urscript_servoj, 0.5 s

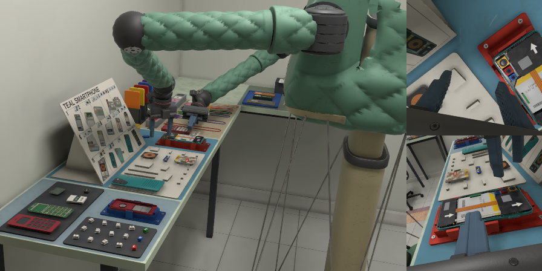R joints 40 65 -79 110 146 -38 74, 563 -209 63, -1 94 -34, 100 1 1, 0. L joints 88 18 -120 105 77 -58 42, 649 -69 66, 4 -5 -100, -76 -66 1, 64. Torso joints 828. Base. Camera 94 1714 723, 20 -92 -33, -97 -23 7
servoj([0.7046, 1.1399, -1.3763, 1.9121, 2.5518, -0.6651, 1.2999]) # right
rq_move(255) # right
servoj([1.5437, 0.3184, -2.0910, 1.8308, 1.3387, -1.0114, 0.7365]) # left
rq_move(107) # left
set_torso([0.828])
set_base([0.000, 0.000, 0.0000])

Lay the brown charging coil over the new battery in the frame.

servoj([0.6956, 1.1449, -1.3727, 1.9129, 2.5565, -0.6699, 1.2890]) # right
servoj([1.5258, 0.3942, -2.0847, 1.8376, 1.3280, -1.0474, 1.0407]) # left
set_torso([0.830])
set_base([0.000, 0.000, -0.0003])
